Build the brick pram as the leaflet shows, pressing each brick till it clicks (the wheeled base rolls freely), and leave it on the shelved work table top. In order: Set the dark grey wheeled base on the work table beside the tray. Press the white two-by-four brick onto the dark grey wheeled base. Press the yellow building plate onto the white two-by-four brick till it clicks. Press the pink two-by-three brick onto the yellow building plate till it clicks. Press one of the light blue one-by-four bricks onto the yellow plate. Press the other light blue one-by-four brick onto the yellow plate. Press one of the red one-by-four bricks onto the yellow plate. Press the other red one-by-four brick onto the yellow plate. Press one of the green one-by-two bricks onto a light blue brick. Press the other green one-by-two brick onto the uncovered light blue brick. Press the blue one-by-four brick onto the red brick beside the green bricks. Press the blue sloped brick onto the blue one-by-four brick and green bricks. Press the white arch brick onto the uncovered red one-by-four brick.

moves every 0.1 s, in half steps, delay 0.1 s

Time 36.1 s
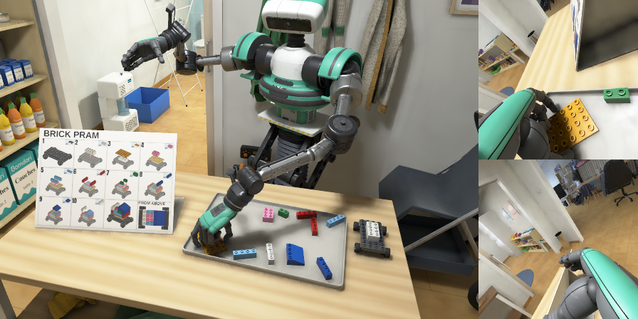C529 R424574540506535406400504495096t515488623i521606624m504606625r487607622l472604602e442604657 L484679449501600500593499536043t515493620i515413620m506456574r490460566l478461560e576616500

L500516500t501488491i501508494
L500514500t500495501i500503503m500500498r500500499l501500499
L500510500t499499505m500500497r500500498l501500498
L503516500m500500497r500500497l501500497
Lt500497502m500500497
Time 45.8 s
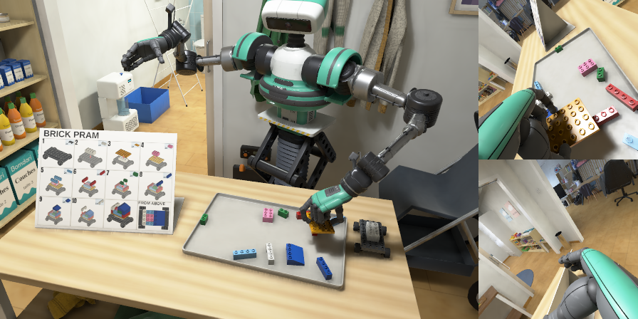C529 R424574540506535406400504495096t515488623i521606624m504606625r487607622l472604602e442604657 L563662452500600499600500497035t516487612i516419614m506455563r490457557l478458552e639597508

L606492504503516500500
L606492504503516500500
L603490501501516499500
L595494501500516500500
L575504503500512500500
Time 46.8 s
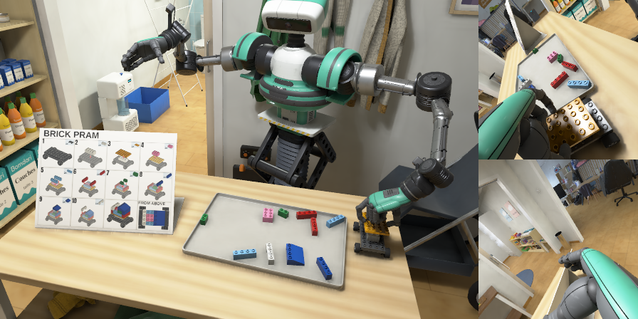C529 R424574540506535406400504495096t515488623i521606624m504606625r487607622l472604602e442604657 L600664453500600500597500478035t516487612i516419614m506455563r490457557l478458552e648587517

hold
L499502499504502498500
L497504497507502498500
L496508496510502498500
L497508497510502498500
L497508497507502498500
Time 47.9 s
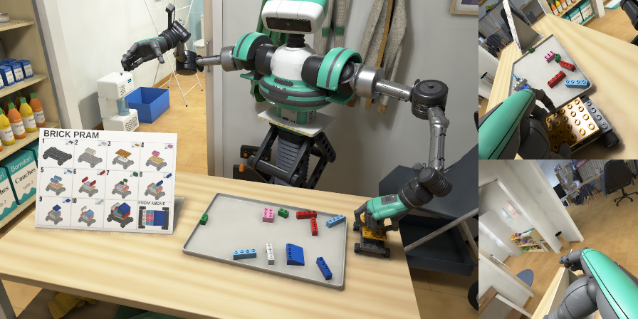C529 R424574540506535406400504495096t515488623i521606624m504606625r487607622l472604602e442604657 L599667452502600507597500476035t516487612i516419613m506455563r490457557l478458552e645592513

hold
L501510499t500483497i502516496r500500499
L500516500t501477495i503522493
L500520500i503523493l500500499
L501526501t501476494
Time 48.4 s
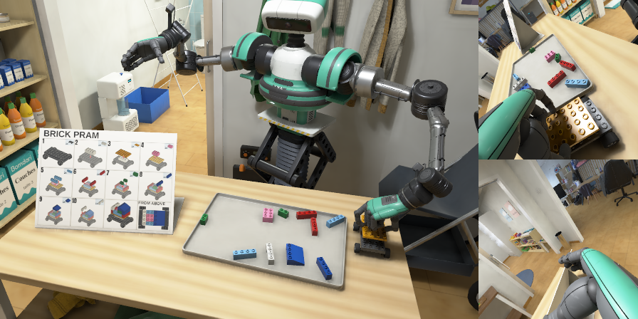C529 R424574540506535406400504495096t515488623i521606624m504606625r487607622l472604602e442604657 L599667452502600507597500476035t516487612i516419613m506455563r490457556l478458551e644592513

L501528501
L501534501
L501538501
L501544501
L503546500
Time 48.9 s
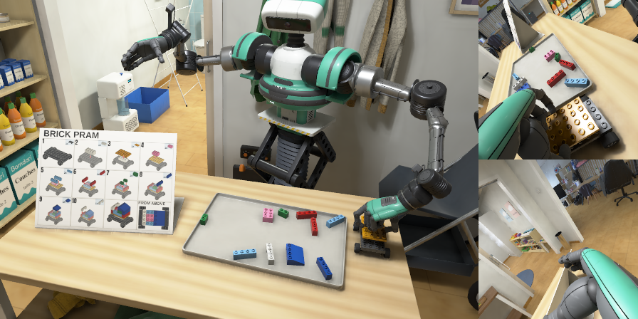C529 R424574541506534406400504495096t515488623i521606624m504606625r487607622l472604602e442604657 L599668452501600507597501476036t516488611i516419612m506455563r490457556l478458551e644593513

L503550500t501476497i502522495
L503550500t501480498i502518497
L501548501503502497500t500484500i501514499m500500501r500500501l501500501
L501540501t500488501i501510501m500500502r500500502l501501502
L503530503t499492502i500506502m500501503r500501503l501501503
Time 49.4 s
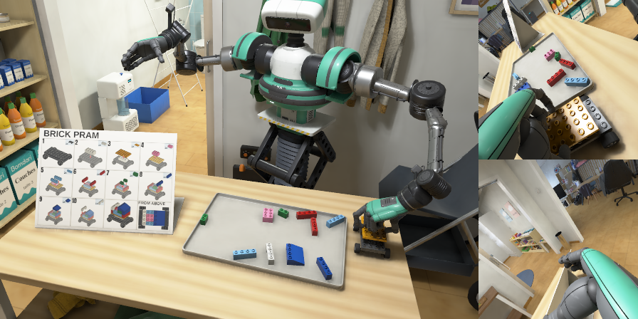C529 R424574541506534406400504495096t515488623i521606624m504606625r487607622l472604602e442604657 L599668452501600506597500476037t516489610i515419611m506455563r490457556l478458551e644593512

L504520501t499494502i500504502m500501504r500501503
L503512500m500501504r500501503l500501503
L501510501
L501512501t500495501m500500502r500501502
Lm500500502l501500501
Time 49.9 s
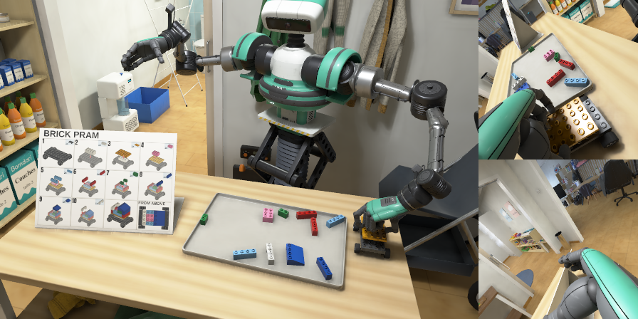C529 R424574540506535406400504495096t515488623i521606624m504606625r487607622l472604602e442604657 L599668452502600507597500476035t515488611i515419612m506457568r490459561l478460555e644592513

Lr500500501
hold
hold
hold
hold
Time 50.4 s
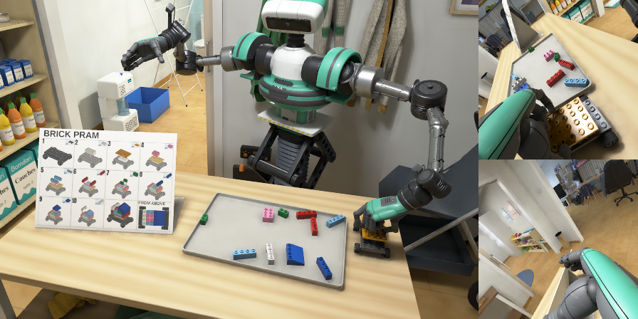C529 R424574540506535406400504495096t515488623i521606624m504606625r487607622l472604602e442604657 L599668452502600507597500476035t515488611i515419612m506457570r490459562l479460556e644592513

hold
Lt500497502i500503503
Lt502503508i500494510m500500501r500500501
Lt501513512i499482512m500500502r500500502l500500501
Lt497521509i499481508m500500503l500500502
Lt499518503i501486501m500500503r500500502l500501503
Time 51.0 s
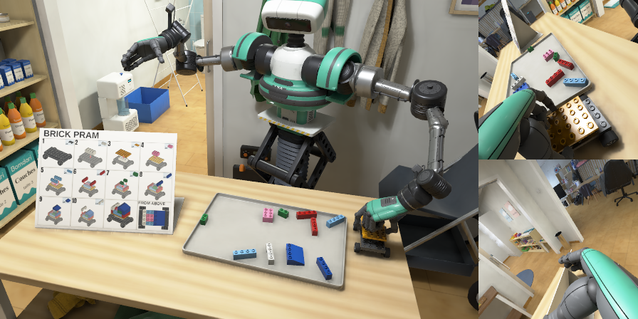C529 R424574540506535406400504495096t515488623i521606624m504606625r487607622l472604602e442604657 L599670453502600507597500475052t517497622i514404624m506457572r490459563l479460557e644593513

Lr500500502
hold
Lt500502500r500501501
hold
hold
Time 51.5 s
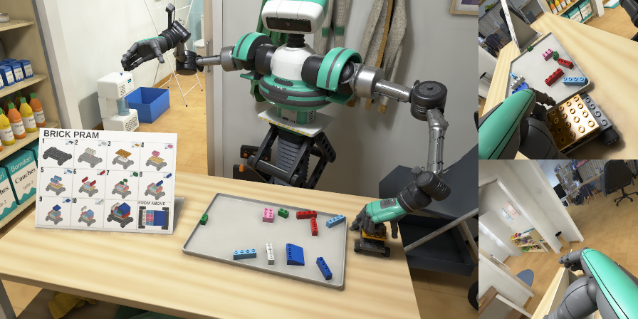C529 R424574540506535406400504495096t515488623i521606624m504606625r487607622l472604602e442604657 L599670453502600507597500475071t516512623i515395624m506457574r490459566l479461560e644592513

L500490500t500490502i500510502
L500478500t500485502i500515502
L500460500t500485501i500515501
L496446502t500490500i500511500
L482436508t500491499i500510499
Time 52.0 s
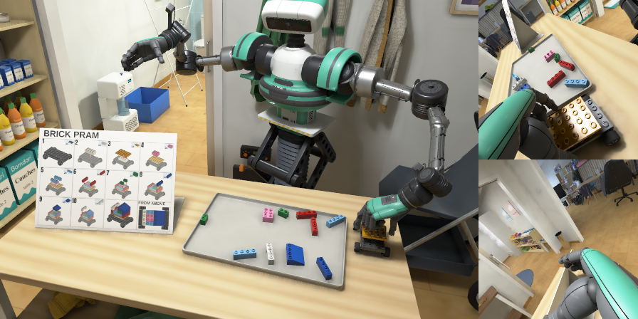C529 R424574540506535406400504495096t515488623i521606624m504606625r487607622l472604602e442604657 L599664452502600507597500476047t516496625i515411626m506457574r490460566l479461560e645590514

L461442516500498500500t500489500i500511500
L434468527499496501500t500490500i500505500
L411498536497494500500t500496500i500504500
L401514543497494500500t500498500
L399518541t500501500
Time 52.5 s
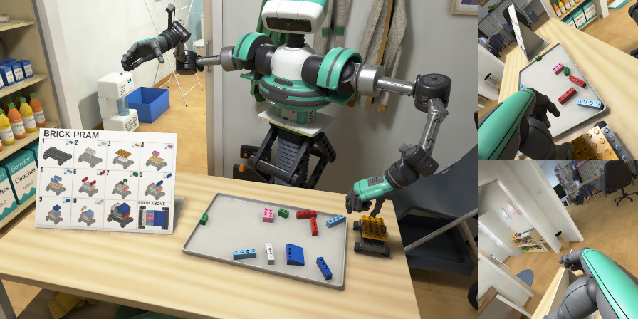C529 R424574540506535406400504495096t515488623i521606624m504606625r487607622l472604602e442604657 L584656458502600506598499478030t515485625i515423625m506457574r490460566l479461560e647587515

L398516540497496503500t500493499i501509499m500500499r500500499l500500499
L399516541497494503500t500498500i500501500m500499500r500499500l501500500
L401516543496494502500m500500501
L399516541496494502500m500500501r500500501l500500501
L399516541496494502500
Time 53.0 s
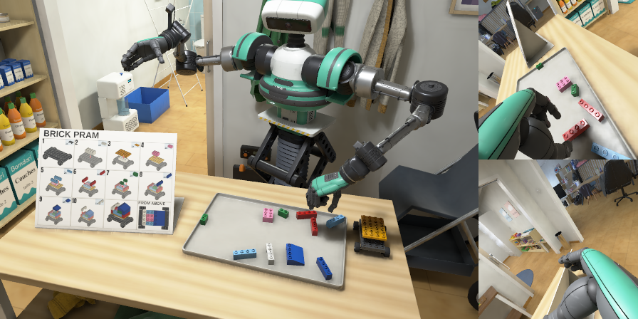C529 R424574540506535406400504495096t515488623i521606624m504606625r487607622l472604602e442604657 L558661469501600503598499483026t515482625i515425625m506456574r490459566l479461559e642594511

L400516540e460536473
L403516540497496503500
L406514537496494502500
L423518533
L442518523499496501500
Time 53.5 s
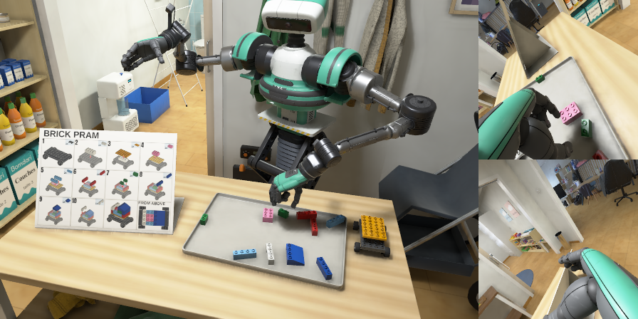C529 R424574540506535406400504495096t515488623i521606624m504606625r487607622l472604602e442604657 L535665477501600501599500487027t515482625i515425625m506456575r490460566l479461560e632602505

L470520513
L489520506
hold
hold
hold
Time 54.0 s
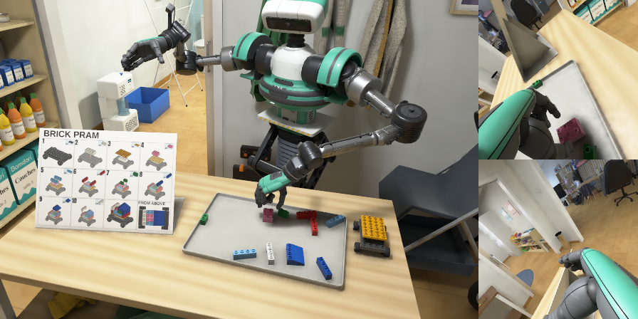C529 R424574540506535406400504495096t515488623i521606624m504606625r487607622l472604602e442604657 L526669481500600500599500488027t515482625i515425625m506456575r490460566l479461560e627607503

hold
L500508500
L500514500
L499524499
L499528499
L500526500
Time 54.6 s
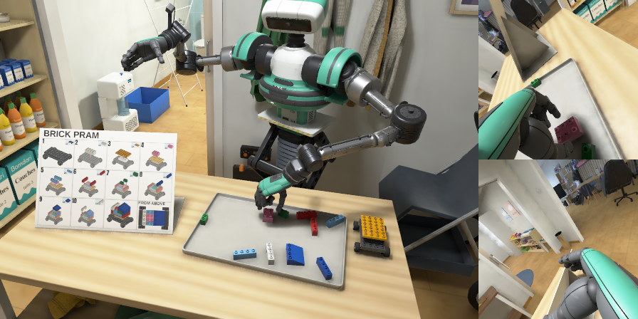C529 R424574540506535406400504495096t515488623i521606624m504606625r487607622l472604602e442604657 L526672480500600500599500488027t515482625i515425625m506456575r490460566l479461560e627608503

L500518500
L500510500
hold
hold
hold
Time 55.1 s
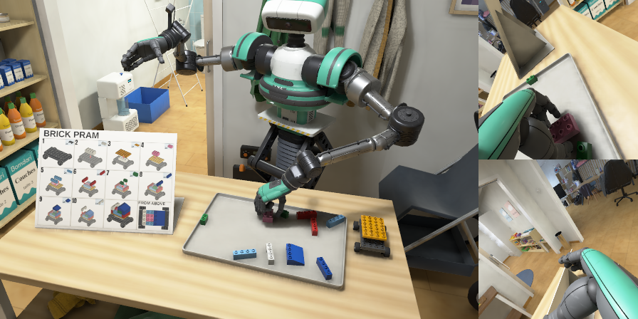C529 R424574540506535406400504495096t515488623i521606624m504606625r487607622l472604602e442604657 L526676480500600500599500488027t515482625i515425625m506456575r490460566l479461560e626609503

Lt500493500i500505500
Lt500488500i500511500
Lt500489500i500511500
Lt500491498i501508498m500500499r500500499l500500499
Lt502480494i503518494m500500497r500500497l501500497
Lt503469488i505529488
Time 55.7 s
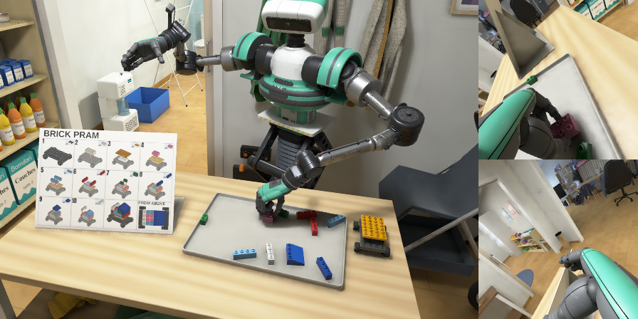C529 R424574540506535406400504495096t515488623i521606624m504606625r487607622l472604602e442604657 L526676480500600500599500488014t515473625i516432625m506456573r490460565l479461559e626609503

L500496500t503468487i504531487m500500497r500500497l501499497
L500488500t504468487i501532486m500500497r500500497l501500497
L503472500t508470488i496532486m500500497r500500497l500500498
L503454500t511470488m500500497r500500497l500500498
L521446495t510468487i504532487m500500497r500500497l500500498
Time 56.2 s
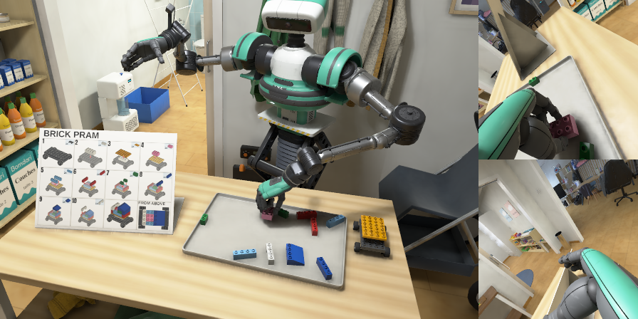C529 R424574540506535406400504495096t515488623i521606624m504606625r487607622l472604602e442604657 L526671480500600500599500488013t515473624i515433625m506456568r491460560l479461555e627607503

L549450484
L576462474500502500500t503468487m500500497r499499498l500499498
L593476470500504500500
L600484469500506500500t500468487m500499497r500499498
L601486467
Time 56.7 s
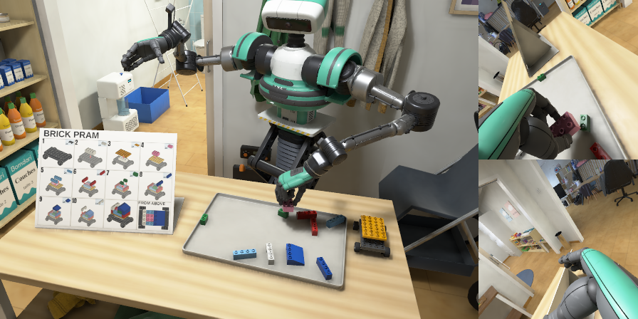C529 R424574540506535406400504495096t515488623i521606624m504606625r487607622l472604602e442604657 L545662474500600500599500486013t519472624i515433625m507456564r490459557l479460552e639596509

L600486466501504499500r500499499l500499499
L600486466501506499500
L599486467
L601486467500504500500t500468487r499498499e526472528
L601486467500506500500
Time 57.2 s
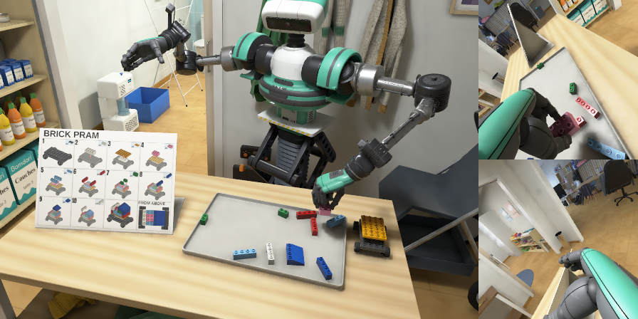C529 R424574540506535406400504495096t515488623i521606624m504606625r487607622l472604602e442604657 L572658466500600500598500483013t518472624i515432625m507455563r490458556l478459551e648586517

L600486466
L597486469500504497500
L594486469500504497500
L582496474501504499500
L560512481
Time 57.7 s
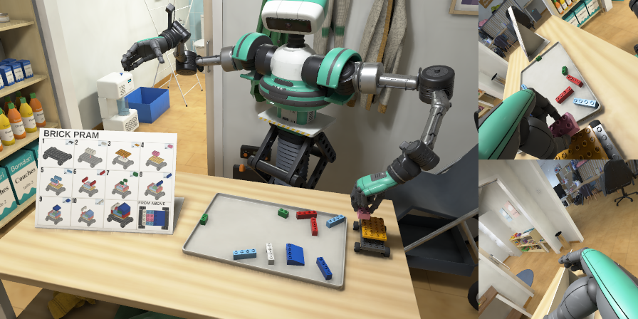C529 R424574540506535406400504495096t515488623i521606624m504606625r487607622l472604602e442604657 L596655458500600500598500479013t517472624i515432625m507455563r489457556l478459551e651582521

L535522488500502500500t500469487i506532486
L514524494
L501516499
L499508501
hold
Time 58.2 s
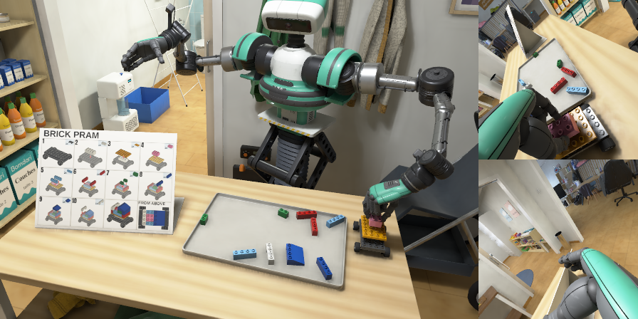C529 R424574540506535406400504495096t515488623i521606624m504606625r487607622l472604602e442604657 L601659457500600500597500478013t514472624i516432625m507455563r489457556l478459551e651583520

hold
hold
L499500501501498499500
L499502501501494499500t505468487i505532487
L499504501500492500500
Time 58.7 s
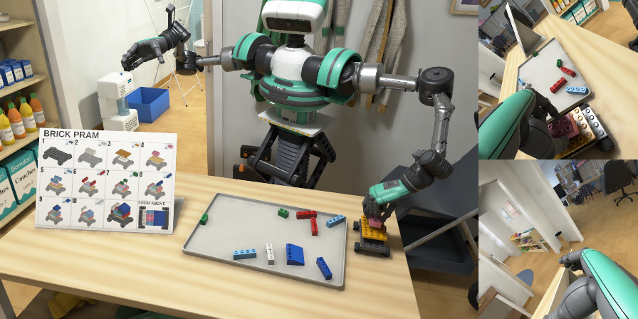C529 R424574540506535406400504495096t515488623i521606624m504606625r487607622l472604602e442604657 L601660457500600500598500480013t513472624i515433625m507455563r489457556l478459551e651583521

L500504503500492500500
L500506503
L500506500
L500508500
L500508500
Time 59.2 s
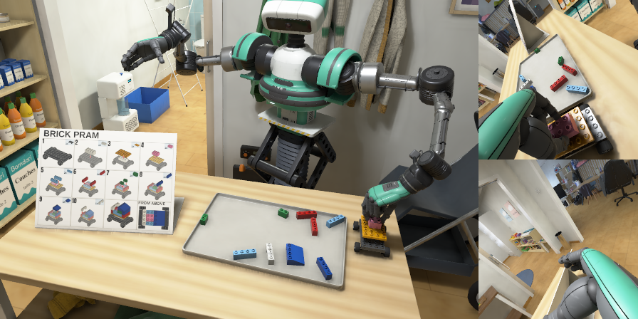C529 R424574540506535406400504495096t515488623i521606624m504606625r487607622l472604602e442604657 L601661457500600501599500483013t513472624i515432625m507455563r489457556l478459551e651583521

hold
hold
hold
Lt506468487
hold
L500508500
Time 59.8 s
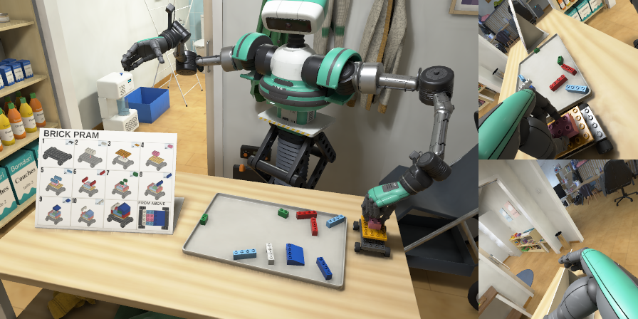C529 R424574540506535406400504495096t515488623i521606624m504606625r487607622l472604602e442604657 L601662457500600500599500483013t513472624i515432625m507455563r489457556l478459551e651583521

L500514500
L500520500
L500526500
L500530500
L501532501
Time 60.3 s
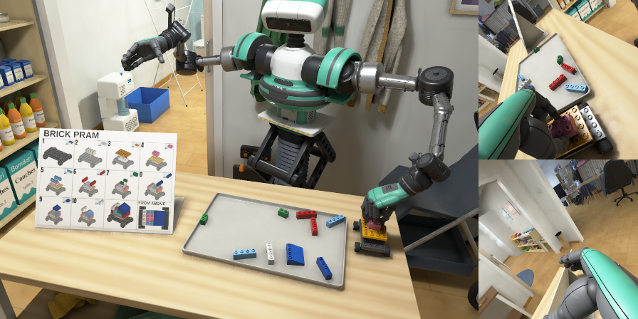C529 R424574540506535406400504495096t515488623i521606624m504606625r487607622l472604602e442604657 L600663457500600500599500483013t514473624i515433625m507455563r489457556l478459551e651584520

L501532501
L501532501503500500500
L501528501
L501524501
L501518501
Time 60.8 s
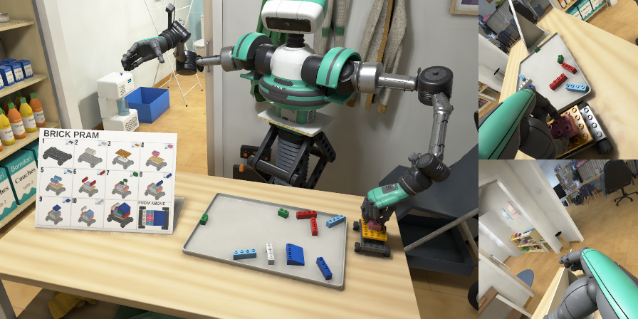C529 R424574540506535406400504495096t515488623i521606624m504606625r487607622l472604602e442604657 L600663457500600499599500484013t513473624i515433625m507455563r489457556l478459551e651584521

L501514501
L500512500
hold
hold
hold
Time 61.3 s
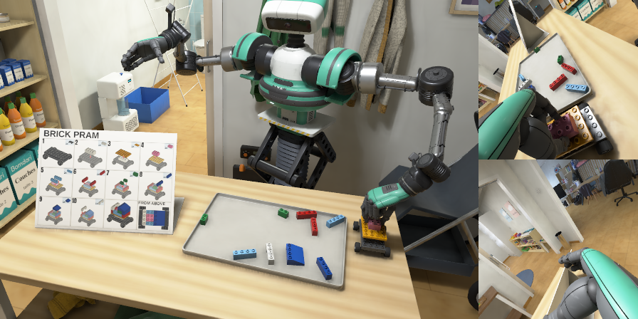C529 R424574540506535406400504495096t515488623i521606624m504606625r487607622l472604602e442604657 L600663457500600500599500483013t514473624i515433625m507455563r489457556l478459551e651584521

L501508501t503479494i503519494
L501502501t500496499i500503499
L500502500t500501500i500499500
Lt500501500i500499500
L500500500t500502500i500499500
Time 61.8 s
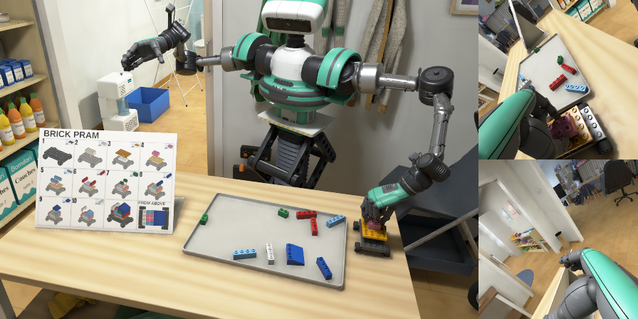C529 R424574540506535406400504495096t515488623i521606624m504606625r487607622l472604602e442604657 L601663457500600500599500483016t513474624i515431625m507455563r489457556l478459551e651583521

L500498500t500502500i500498500
L500490500t501509500i500493500m500501503r500502502l500501502
L500482500t501513500i500487500m500501507r500501504l500501503
L501466499t501516500i500483500m500502507r501503504l501503504
L497452500t501515500i500484500m500500506r500501505l501501505
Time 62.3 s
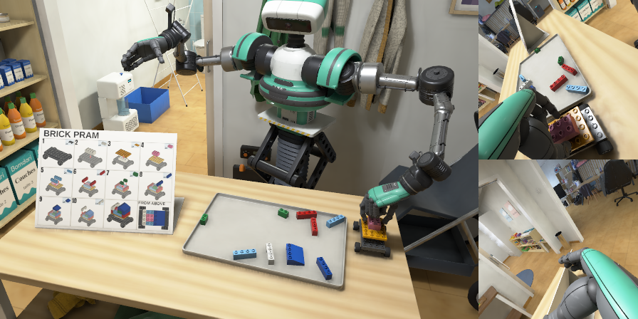C529 R424574540506535406400504495096t515488623i521606624m504606625r487607622l472604602e442604657 L601661457500600501599500483028t514483624i514423625m507456566r490458558l478459553e651583521

L480444496500498500500i501491500m500500504r500500504
L455452490500496500500m500499503r500500504l500499503
L428478484500494500500r500500502l500500502
L410504481500490500500r500500502
L401518479500490500500m500500501
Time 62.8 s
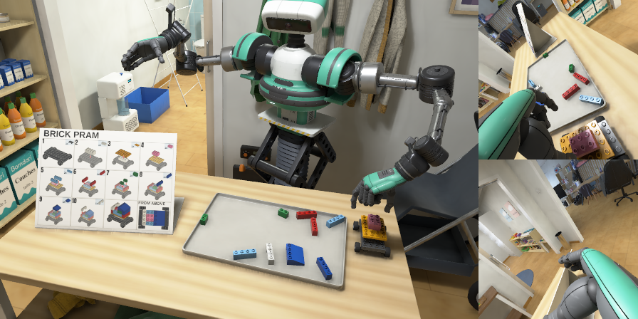C529 R424574540506535406400504495096t515488623i521606624m504606625r487607622l472604602e442604657 L590651455500600500599500487051t515499624i515408625m507456574r490460564l478461559e649585518

L400520478500490500500r500500501l501500501
L401520479500490500500
L400520480499488501500
L401518479497488500500
L401518479497490500500
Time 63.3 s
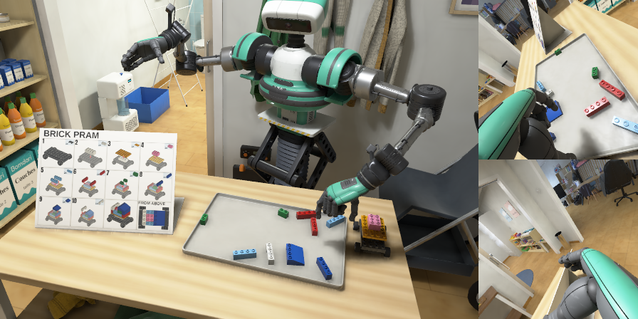C529 R424574540506535406400504495096t515488623i521606624m504606625r487607622l472604602e442604657 L567656450500600501600500495051t515499624i515408625m507456574r490459566l479461560e640595510

L401518479499490501500
L401520479499490501500
L401520479499490499500e423530469
L401520479499490499500e420524472
L400518478497490500500e416522477
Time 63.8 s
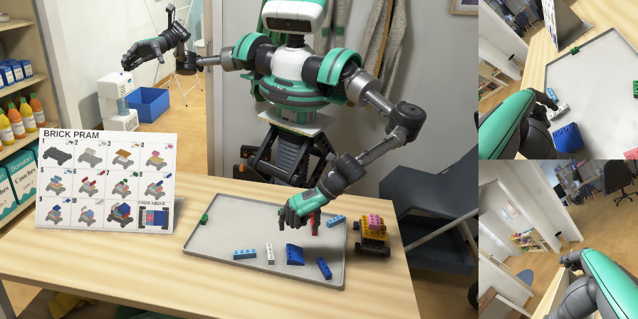C529 R424574540506535406400504495096t515488623i521606624m504606625r487607622l472604602e442604657 L541661444500600501600500504051t515499624i515408625m507456574r490459566l479461560e623606501

L401522479499490501500e412522481
L404518479499490501500
L412518481497490500500
L425514485497492500500
L443514486497494500500
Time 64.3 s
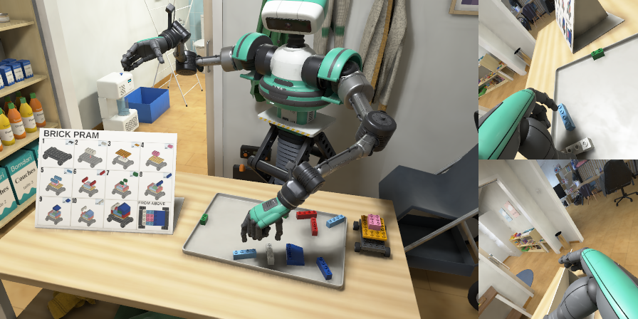C529 R424574540506535406400504495096t515488623i521606624m504606625r487607622l472604602e442604657 L514666438500600500599500514051t515499624i515408625m506456574r490459566l479461560e596611496

L467514492
L486514495500498500500
L497510497
hold
hold
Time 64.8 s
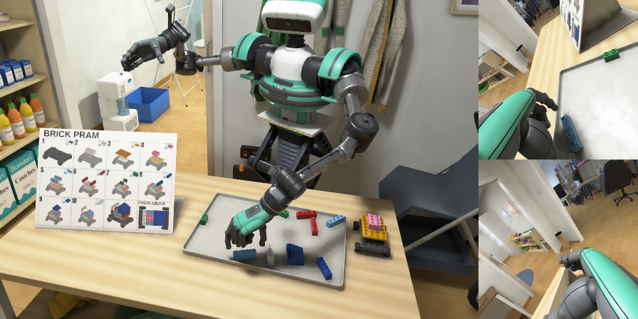C529 R424574540506535406400504495096t515488623i521606624m504606625r487607622l472604602e442604657 L507669436500600500599500516051t515499624i515408625m506456574r490459566l479461560e589612496

hold
L501506501
L501514501
L501522501
L500526500
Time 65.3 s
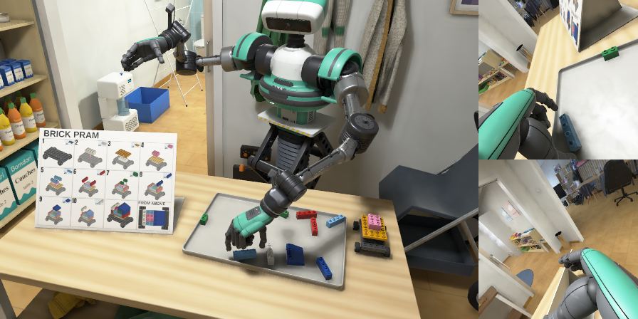C529 R424574540506535406400504495096t515488623i521606624m504606625r487607622l472604602e442604657 L507672436500600500599500516051t515499624i515408625m507456574r490459566l479461560e589613497

L499526501
L499520501
hold
hold
hold
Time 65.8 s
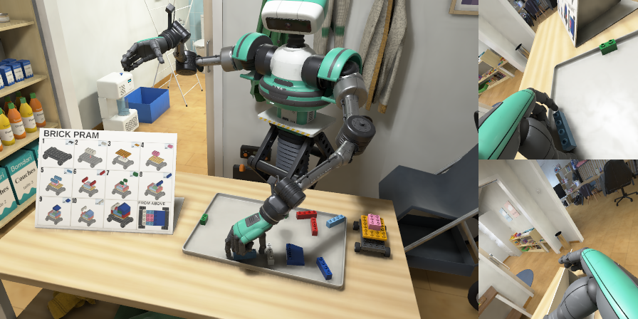C529 R424574540506535406400504495096t515488623i521606624m504606625r487607622l472604602e442604657 L507676436500600500599500516051t515499624i515408625m507456574r490459566l479461560e588615497

hold
Lt500495500i499505500
Lt500490500i499510500
Lt500495501i500505501
Lt501485500i501515500m500500498r500500499l500500498
Lt501492500i501509500m500500499l500500499
Lt501480497i502521497m500500497r500500498l500500498
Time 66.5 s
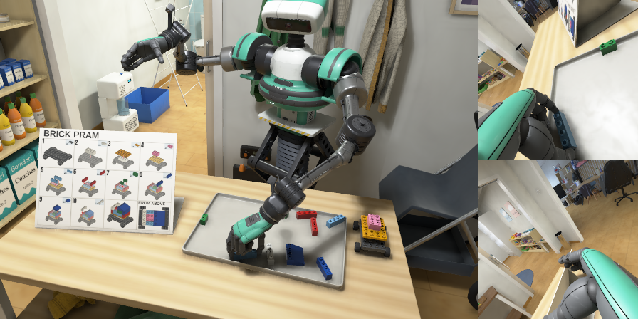C529 R424574540506535406400504495096t515488623i521606624m504606625r487607622l472604602e442604657 L507676436500600500599500516039t515491625i515416626m507456574r490459566l479461559e588615497

Lt502467494i503533493m500500497r500500497l500500497
Lt502465493i503534492m500500497
Lt503464492i504535491m500500497r500500497l501499498
L500492500m500500497r500500497l501499498
L501482501m500500497l501499498
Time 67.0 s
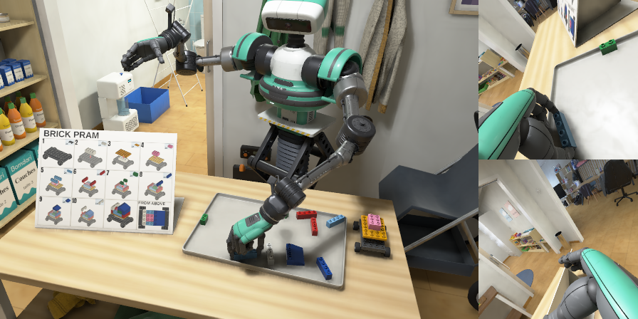C529 R424574540506535406400504495096t515488623i521606624m504606625r487607622l472604602e442604657 L507676436500600500599500516037t515490624i515418625m507456569r490460561l479460555e588615497

L504462501500498500500m500500497r500499497l500500498
L513450501500496500500t502467493i503533492m500500497l500500498
L536450505500488500500t502469494i502531493m500500497r500499498l500500498
L566462510500478500500t502471495i502529494m500499498r500499498l500499498
L590472516500470500500t502473495i502527495m500499498e618472506
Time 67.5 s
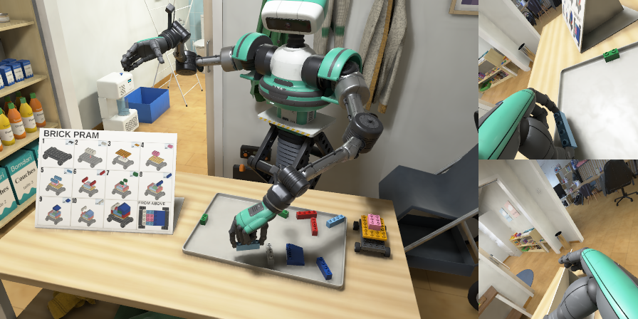C529 R424574540506535406400504495096t515488623i521606624m504606625r487607622l472604602e442604657 L512666437500600500597500522037t515490624i515418625m507456564r490459557l479459552e601611496

L602476518500466500500t502474496i503526496r499499499l500499499
L604480518501466501500t502475496i503525496r499499499
L602482518501466501500
L602480518503464500500t501473496i502527495
L602480518501464499500t502471495i503529494
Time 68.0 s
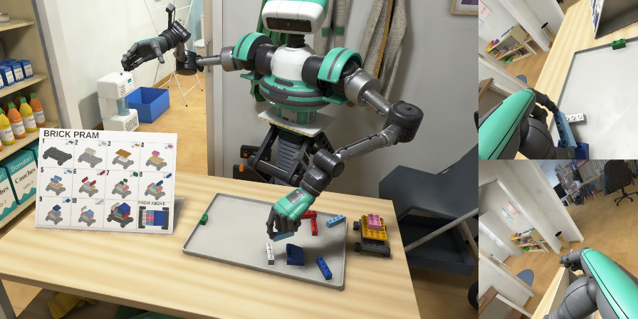C529 R424574540506535406400504495096t515488623i521606624m504606625r487607622l472604602e442604657 L538660441500600499586501551038t515490624i515417626m507455562r490457556l478458551e629602503

L603480517501466499500t502469494i503530493
L604482518501466499500i503531493
L603482517503464500500
L603482517501464501500
L603480517500466500500t502470494i502529494
